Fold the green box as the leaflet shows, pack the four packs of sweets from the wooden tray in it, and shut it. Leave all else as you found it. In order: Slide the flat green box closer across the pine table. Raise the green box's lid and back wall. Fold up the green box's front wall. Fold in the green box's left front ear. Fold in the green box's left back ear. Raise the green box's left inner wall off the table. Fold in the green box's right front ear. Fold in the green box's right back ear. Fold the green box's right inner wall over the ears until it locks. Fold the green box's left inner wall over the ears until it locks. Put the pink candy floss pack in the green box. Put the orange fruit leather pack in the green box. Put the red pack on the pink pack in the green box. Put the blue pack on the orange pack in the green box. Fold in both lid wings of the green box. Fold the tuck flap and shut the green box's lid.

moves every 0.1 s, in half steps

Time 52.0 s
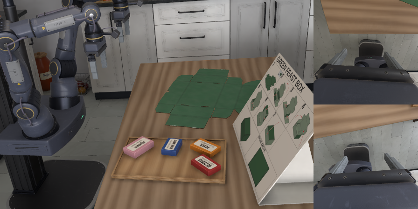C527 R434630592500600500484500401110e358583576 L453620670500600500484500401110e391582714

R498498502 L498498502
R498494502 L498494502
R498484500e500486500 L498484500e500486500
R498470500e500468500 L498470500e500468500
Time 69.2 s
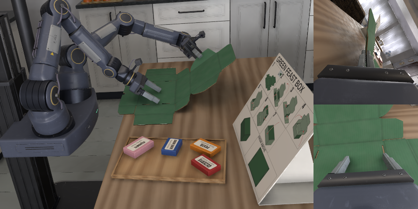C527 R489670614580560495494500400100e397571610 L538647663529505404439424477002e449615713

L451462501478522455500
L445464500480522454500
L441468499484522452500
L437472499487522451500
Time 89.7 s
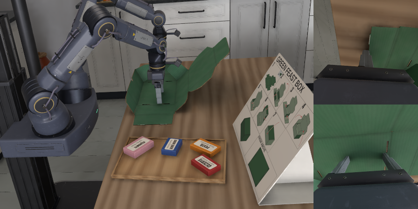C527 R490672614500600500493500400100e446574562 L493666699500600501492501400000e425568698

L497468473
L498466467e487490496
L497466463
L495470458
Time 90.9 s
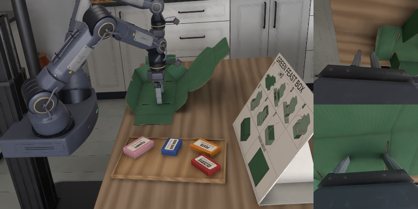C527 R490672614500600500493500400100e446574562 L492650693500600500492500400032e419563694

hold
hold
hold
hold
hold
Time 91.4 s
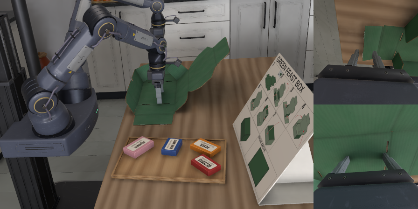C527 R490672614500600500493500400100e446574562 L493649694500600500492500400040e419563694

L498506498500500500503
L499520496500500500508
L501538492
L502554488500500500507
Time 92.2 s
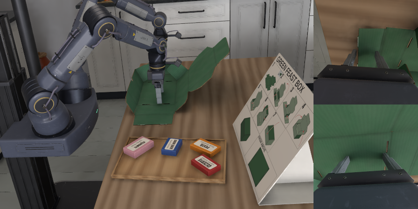C527 R490672614500600500493500400100e446574562 L494667690500600500492500400048e427568697

L497486469
L496468453498500500478
L494470442
L494476442498500502490e495494493
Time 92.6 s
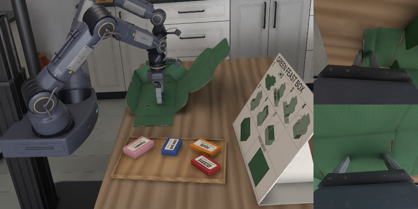C527 R490672614500600500493500400099e446574562 L493661682500600501492501400014e425565694

L495484458498500500488
L498490479498500500494
L499494496
L501498508
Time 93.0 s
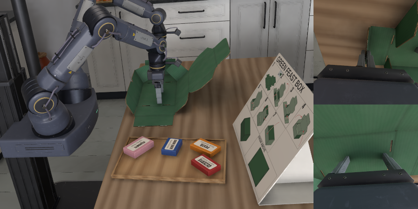C527 R490672614500600500493500400099e446574562 L493659678500600499492499400005e425565693

hold
L499494506
L500480500
L499462496
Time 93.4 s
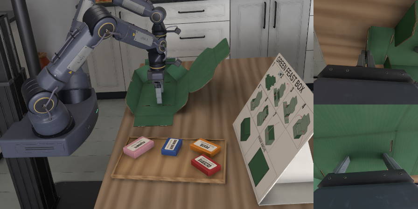C527 R490672614500600500493500400099e446574562 L493657678500600498492498400005e424565693

L497446483
L497436471
L495436458
L495448450
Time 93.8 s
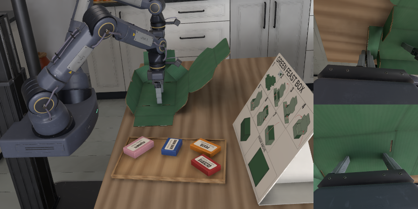C527 R490672614500600500493500400099e446574562 L492645671500600499492499400003e421561690

L496460444502500498495
L496472446
hold
L500500502
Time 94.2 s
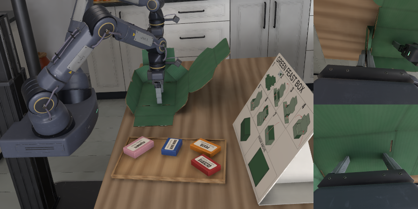C527 R490672614501600500493500400099e446574562 L492640663500600501492501400003e421560687

L501512531
L502518547498500500510
L502518543
R494514497500500500493 L501512531502500500526
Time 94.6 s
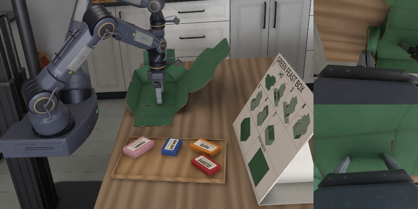C527 R490672614501600500493500400099e446574562 L492645671500600499492499400006e420561689

R492504497 L500504522
R489490494500500502472 L500498510502500500525
R482460489 L500478502
R477430484504500501464 L497460495500500500510
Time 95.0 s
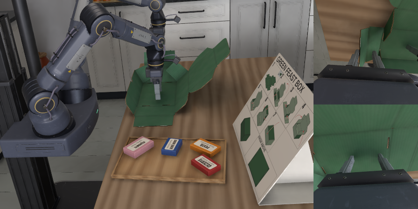C527 R488666613500600500493500400065e444571561 L493642673500600500492500400045e420561689

R469422468510500500500 L492462476
R467426449516500499471 L489476457500500500512
R463438426525500498500 L490490443
R455452413533502498480 L489498435500500500515
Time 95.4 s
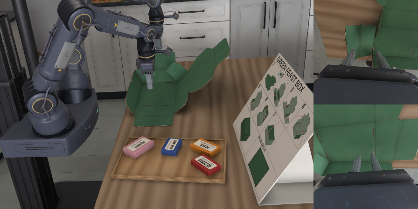C527 R480652600501599515493515401021e431561544 L491638664500600500492500400067e419559687

R442470416535502498500 L489508429
R426486426535500498493 L488520423500500500521
R412506437535500498500 L490542421e538512493
R404520448535500498495 L492564421500500500510e550518493
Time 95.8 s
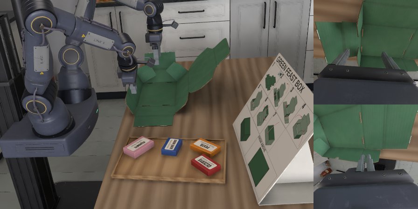C527 R463650584504591541493541409000e409556524 L489645647500600500492500400099e424560685

R414536468529500499500 L494584444e554522494
R428550485523500498500 L495598471e554526496
R448564507516498499500 L498602489e551530499
R469566523510498500500 L498588498
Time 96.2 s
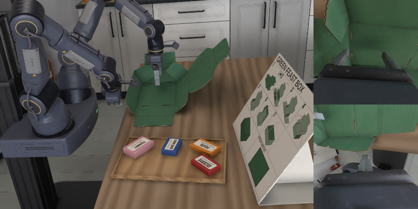C527 R450662583505583555494555417000e402556518 L488666641499600500492500400100e436566684

R482552523506500501500 L500566502
R489534516504500501500 L498544500
R494516509 L498522500
L498522500
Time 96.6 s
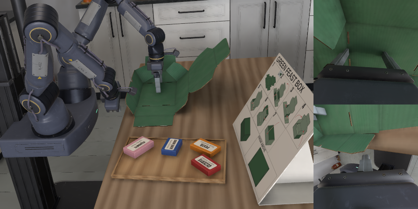C527 R448669586504582557493557418000e412560515 L489672641500600500493500400100e440569683

hold
R500498500
hold
hold
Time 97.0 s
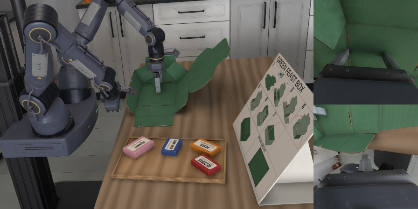C527 R448669586505582557493557418000e412560515 L489672641500600500493500400100e440569683

R517498497
R538498493498500500500
R561498489496498499500
R575496487494498501500
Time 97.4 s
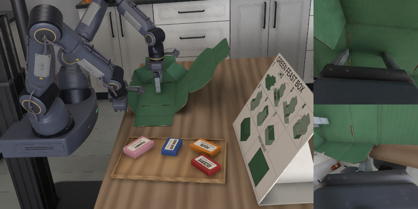C527 R458668584504583555494556417000e415561516 L489672641500600500493500400100e440569683

R580486496489500502500
R575476514486500501500
R562474538482500499500
R550478558482500499500
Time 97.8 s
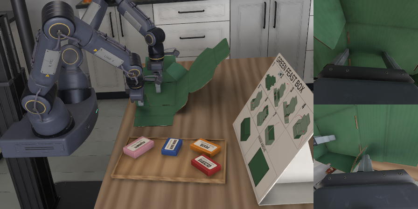C527 R472664589503589546494546411000e423561524 L489672641500600500493500400100e440569683

R530486572484500499500
R508498577488502500500
R487508571
R471516558
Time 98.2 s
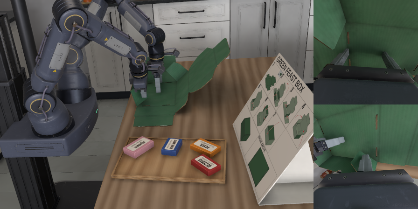C527 R473664605503592539493539408000e428560538 L489672641500600500493500400100e440569683

R470516539500500500500
R477512524
R486506512
R496502501
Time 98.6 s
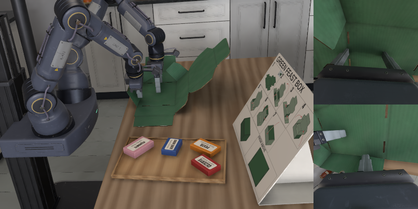C527 R469666609503592539493539408000e429560543 L489672641500600500493500400100e440569683

R508494489
R518488477
R528484460502500500500
R530482445
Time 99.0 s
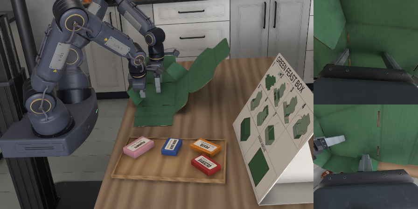C527 R473664603503592539493540408000e429560539 L489672641500600500493500400100e440569683

R517488428506500499500
R504498420510500500500
R517506420514500499500
R540510426514500499500
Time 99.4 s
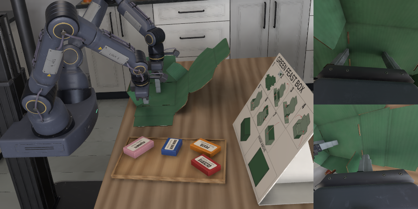C527 R477664586504588547493547412000e425561526 L489672641500600500493500400100e440569683

R561514432514500501500
R574514438514500501500
R581512446513500498500e540552460
R584510454509500497500
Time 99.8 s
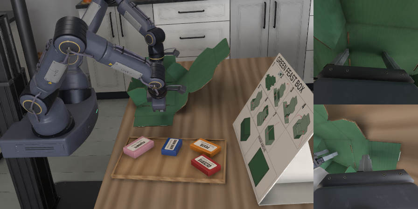C527 R494666573504583556494556417000e432571516 L489672641500600500493500400100e440569683

R590508465504500499500
R594508476502500500500
R594506487
R584504497
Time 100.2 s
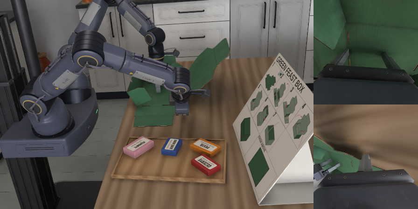C527 R514668568504582557494557418000e443582516 L489672641500600500493500400100e440569683

R563502524
R532502547
R491500547499502496500
R457498537497502495500
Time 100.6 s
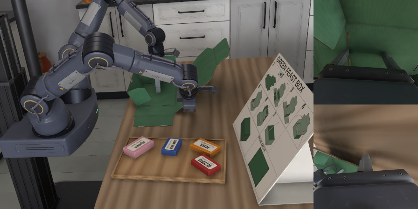C527 R518669576505582556494557418000e449586522 L489672641500600500493500400100e440569683

R435496525495502495500
R422494525493500495500
R418494536487500494500
R430488550483502491500 L498522498
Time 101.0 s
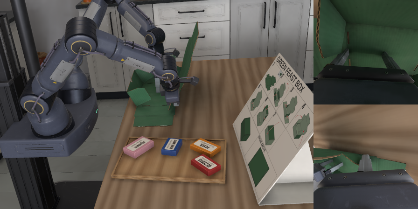C527 R504663579512586550495551414000e438573522 L489672641500600500493500400100e440569683

R453482571482504487500
R473484582480504484500
R493502592484502489500
R510508581487504492500
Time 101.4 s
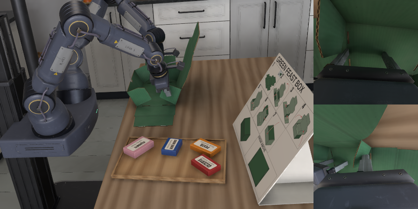C527 R500661597521590538497540408000e433564536 L489672641500600500493500400100e440569683

R521516563495502495500
R528524550
R526526533
R519518520
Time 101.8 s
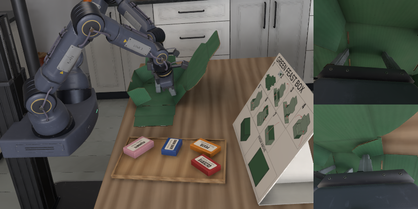C527 R505665606523590537497539408000e439567546 L489672641500600500493500400100e440569683

R511510508
R500500498
R490490490
R480480478
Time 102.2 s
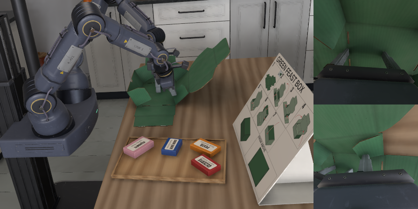C527 R504665605523590537497539408000e440568546 L489672641500600500493500400100e440569683

R471472458
R468470439504500503500
R477484423509498508500
R485500412510496512500
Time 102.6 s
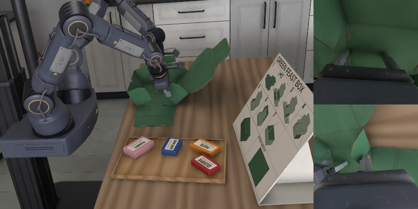C527 R499660591519589541497542409000e433564535 L489672641500600500493500400100e440569683

R474510406501496518500
R458512407490496521500
R451514414482496519500
R452514416477498516500
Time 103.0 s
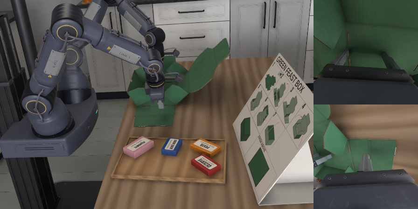C527 R490663571506594534494534406000e428564526 L489672641500600500493500400100e440569683

R461512426472500511500
R468512429466500506500
R473514434465500504500
R479516439467500504500
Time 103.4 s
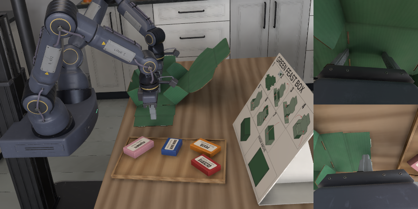C527 R483666556501599510493511401000e424560529 L489672641500600500493500400100e440569683

R486520453475500504500
R494524468484500501500
R499516486492500501500
hold
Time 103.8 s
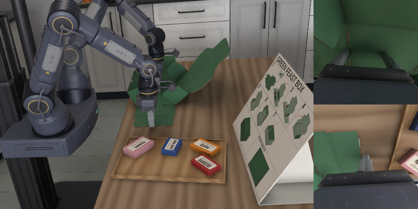C527 R482670550500600500492500400000e426560531 L489672641500600500493500400100e440569683

R500500500
hold
R500502500
R502508502
R502514502
R500514502
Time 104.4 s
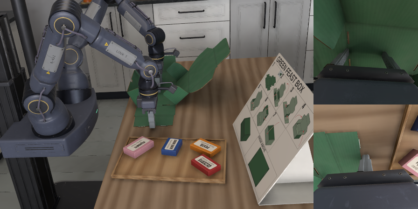C527 R482672550500600500492500400000e427561532 L489672641500600500493500400100e440569683

R499510504
R501504508
R502502513
R501502514
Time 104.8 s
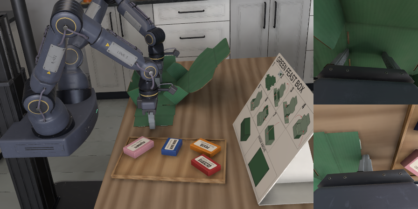C527 R482673551500600500492500400000e428561533 L489672641500600500493500400100e440569683

R500502512
R500500510
R500498510
R500494510
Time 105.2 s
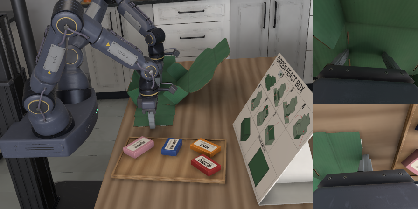C527 R482673552500600499492499400000e428561533 L489672641500600500493500400100e440569683

R500490510
R500488510
R500486510
R500484510
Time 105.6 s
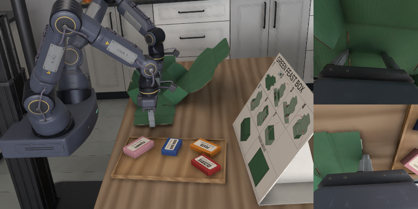C527 R482670552500600499492499400000e427561533 L489672641500600500493500400100e440569683

R500482512
R499478514
R501474516
R500470520
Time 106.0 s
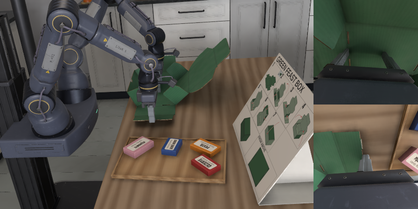C527 R482666553500600499492499400000e424559533 L489672641500600500493500400100e440569683

R502468525
R503466531
R501466537
R503472541
